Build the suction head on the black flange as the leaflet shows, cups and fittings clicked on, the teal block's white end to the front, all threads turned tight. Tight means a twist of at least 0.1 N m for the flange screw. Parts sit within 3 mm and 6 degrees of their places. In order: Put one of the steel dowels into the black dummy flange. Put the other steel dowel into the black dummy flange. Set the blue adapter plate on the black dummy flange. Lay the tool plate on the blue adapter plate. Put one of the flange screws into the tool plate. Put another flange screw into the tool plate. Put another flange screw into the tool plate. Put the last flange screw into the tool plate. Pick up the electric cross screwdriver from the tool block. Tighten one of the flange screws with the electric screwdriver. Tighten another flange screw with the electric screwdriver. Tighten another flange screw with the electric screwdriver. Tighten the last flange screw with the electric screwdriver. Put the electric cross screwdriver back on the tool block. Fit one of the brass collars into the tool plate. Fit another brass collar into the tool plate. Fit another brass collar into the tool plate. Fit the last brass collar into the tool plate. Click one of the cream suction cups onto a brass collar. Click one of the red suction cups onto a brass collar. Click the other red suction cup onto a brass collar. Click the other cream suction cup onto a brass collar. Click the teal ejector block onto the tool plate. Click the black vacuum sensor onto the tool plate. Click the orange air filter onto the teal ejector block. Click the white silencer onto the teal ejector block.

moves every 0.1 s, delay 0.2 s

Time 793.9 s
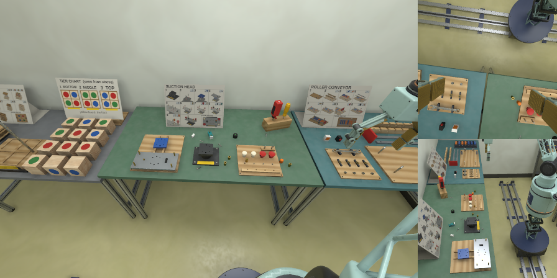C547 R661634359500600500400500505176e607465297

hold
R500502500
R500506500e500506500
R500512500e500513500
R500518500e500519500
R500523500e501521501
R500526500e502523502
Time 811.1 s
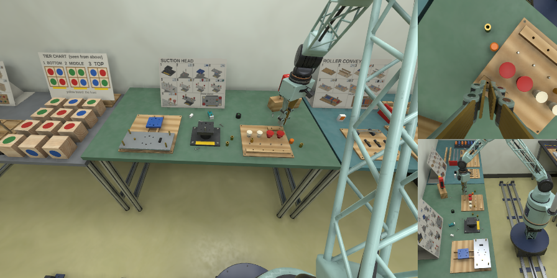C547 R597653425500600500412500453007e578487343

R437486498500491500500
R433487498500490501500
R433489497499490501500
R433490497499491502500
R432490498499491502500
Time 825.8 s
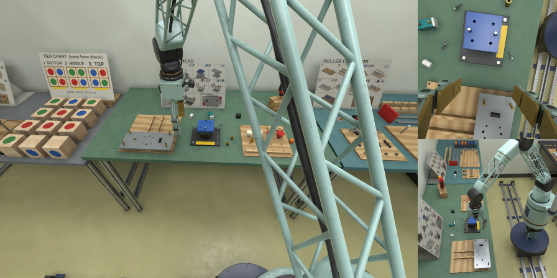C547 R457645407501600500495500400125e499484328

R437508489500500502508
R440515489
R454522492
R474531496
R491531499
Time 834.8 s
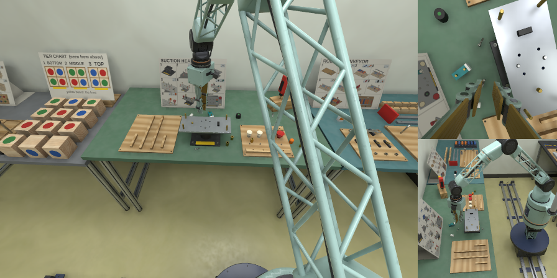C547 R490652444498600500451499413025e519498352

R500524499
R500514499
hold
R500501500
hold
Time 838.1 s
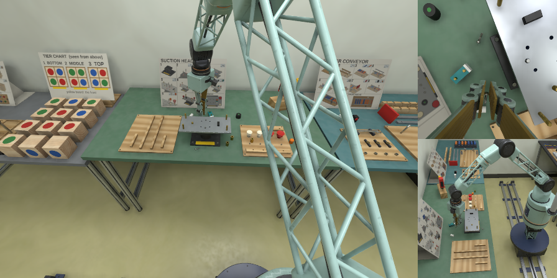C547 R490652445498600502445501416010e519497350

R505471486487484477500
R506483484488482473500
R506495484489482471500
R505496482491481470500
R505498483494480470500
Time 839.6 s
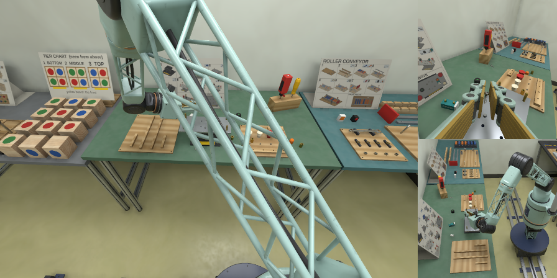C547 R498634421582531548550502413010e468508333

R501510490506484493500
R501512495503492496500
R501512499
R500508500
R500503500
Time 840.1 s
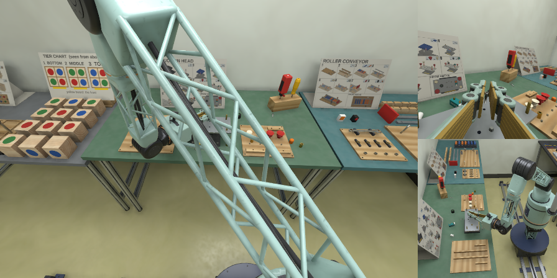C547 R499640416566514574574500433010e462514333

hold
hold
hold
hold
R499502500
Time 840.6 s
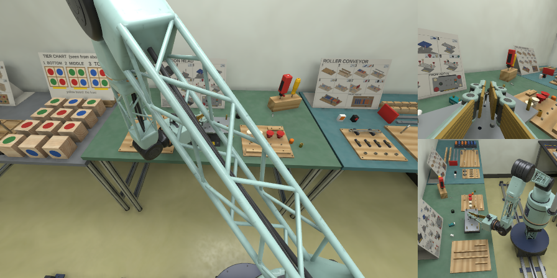C547 R499640416567514573574500432010e462514333

R499504499
R499505500
R500505500
R500506500
R500506500
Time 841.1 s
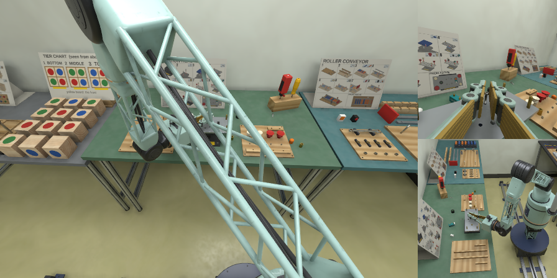C547 R499643416567514573573500432010e461516334

R500506500
R501505500
R501506500
R500506500
hold
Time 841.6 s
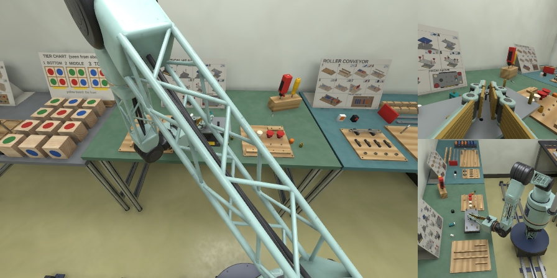C547 R499645416567514573573500432010e460518336

hold
hold
R500500500500500500511
hold
hold
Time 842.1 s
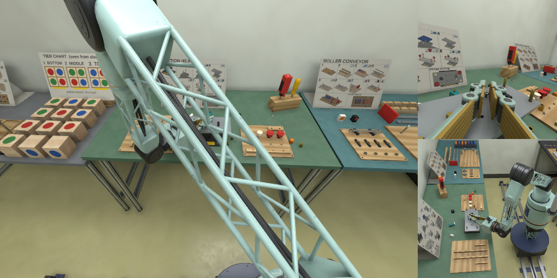C547 R499646416567514573573500432010e459519336

hold
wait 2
R500497500
R500492500
R497487495498502502500
R491484487496505504500
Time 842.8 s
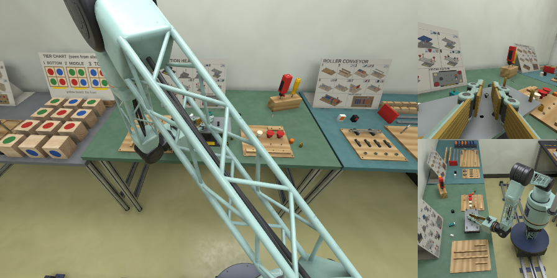C547 R499645416567514573573500432021e460518335

R482485475493509507503
R473492462489514512500
R466498453486516517503
R462504450485516520500
R467518457486513519500
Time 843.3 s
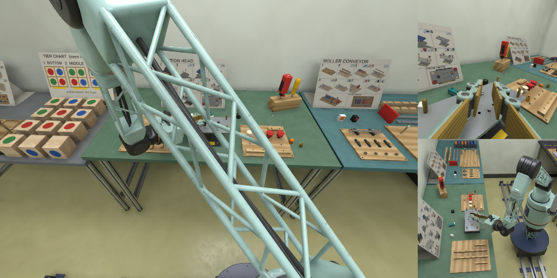C547 R490639403574531560563500422025e461502320

R477537470490509515500
R488547484493506509500
R496545494496503505500
R500534499
R500522500
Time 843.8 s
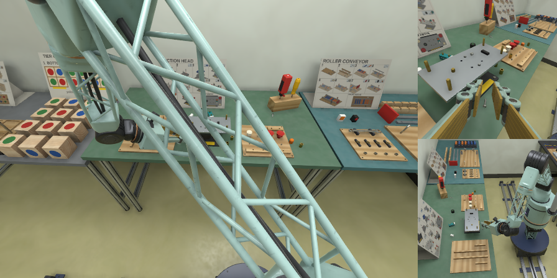C547 R478654387572556541549500413025e458504318

R499511499
R500504499
R500501500
hold
R500500500
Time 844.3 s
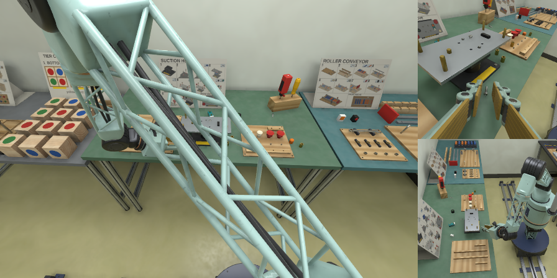C547 R478663387571558540549500413025e456507320

R501501500
R501504501
R503509503
R506514504
R507515504
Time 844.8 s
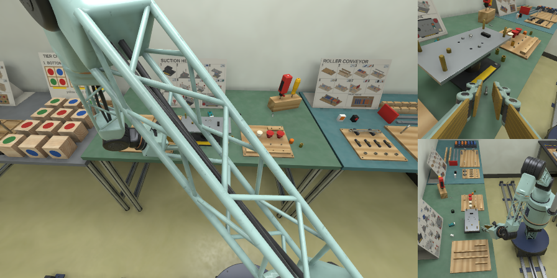C547 R478664387571558540549500413025e456508321

R506512503
R503507502
hold
hold
R500500500500500500476
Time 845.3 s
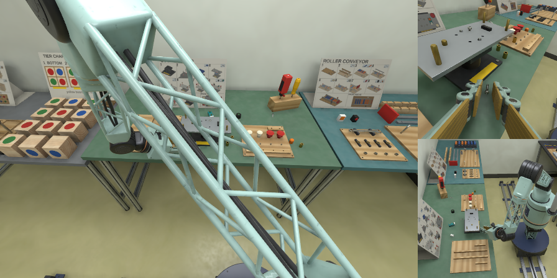C547 R480670389571558540549500413024e455512324

hold
hold
hold
hold
hold
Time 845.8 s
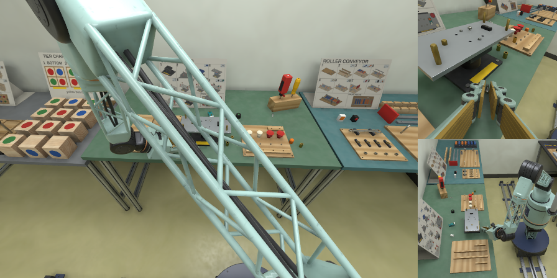C547 R480670389571558540549500413009e455512324

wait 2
R498496499
R495490497
R492483495
R492478495
R495475497
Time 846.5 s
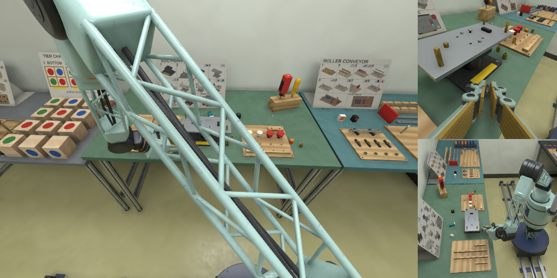C547 R478666388571558540549500413009e455509321

R498472499
R500465500
R501457502498502500500
R505454508491508501500
R509457515482515503500
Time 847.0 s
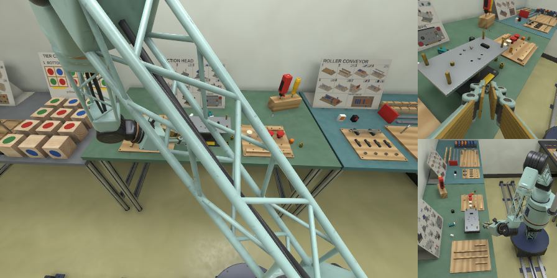C547 R477648387570559539549500413009e463497315

R512471520476519506500
R513485522474519511500
R513496523475517516500
R513498522478515520500
R513500522482513524500
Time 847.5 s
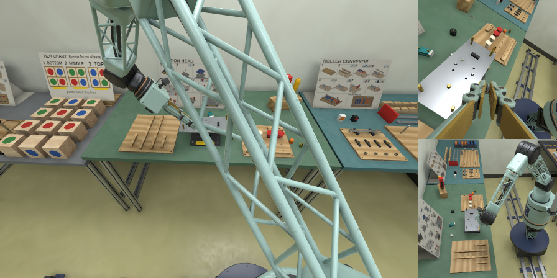C547 R483634397561578487525466409009e483494330

R512501522486512528500
R512502522490510531500
R512502523494509533500
R512503523499509535500
R512504524504509536500
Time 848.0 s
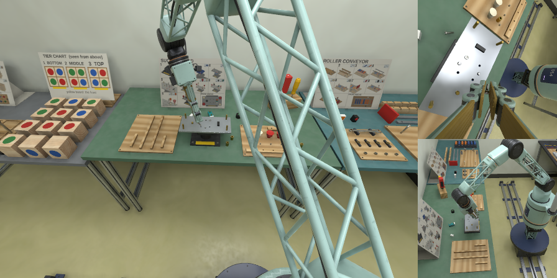C547 R489634409512592462529460413009e510495346

R512505523510508534500
R512505523514508532500
R510506519515507526500
R510509516514506519500
R506511509509504510500
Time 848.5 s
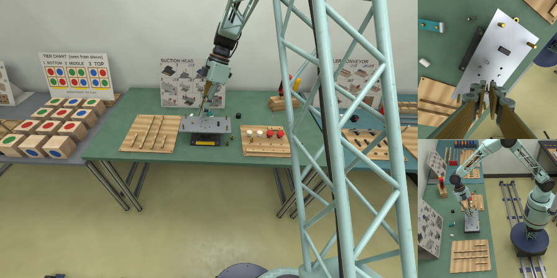C547 R494637420459589479532493406009e538488346

R503512503
R500509501
hold
hold
hold
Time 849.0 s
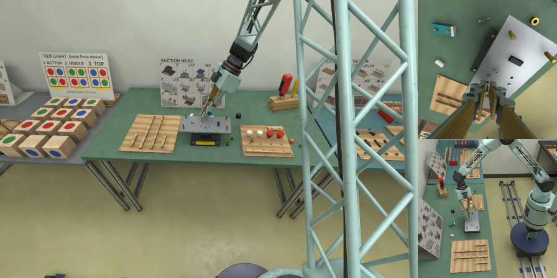C547 R495641421454587485530500405009e543488347

hold
R500502500
R501503500501500499500
R500504500
R500504500
R500505500
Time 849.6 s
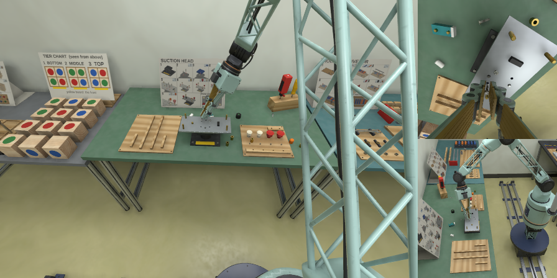C547 R495642421454588486530500405009e542488347

R500505499
R500505499
R500505500
hold
hold
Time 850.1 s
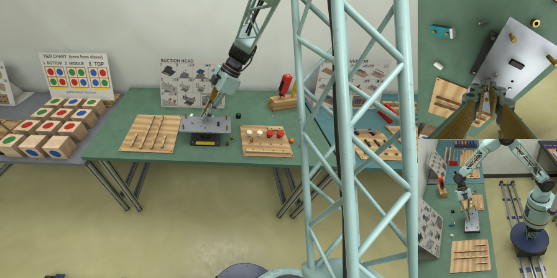C547 R495645421454588486530501405009e542489348

hold
R500500500500500500512
hold
hold
hold
hold
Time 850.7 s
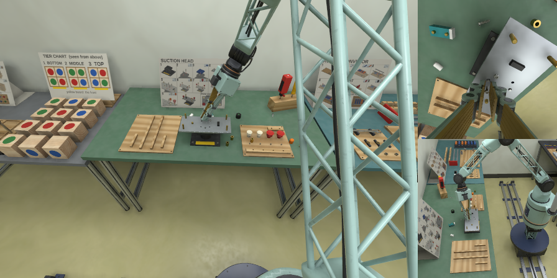C547 R495645421454588486530501405021e542489348

R500496500499501500500
R500492500499502499500
R501492501496507497500
R502496502493514496500
R504499504489521494500
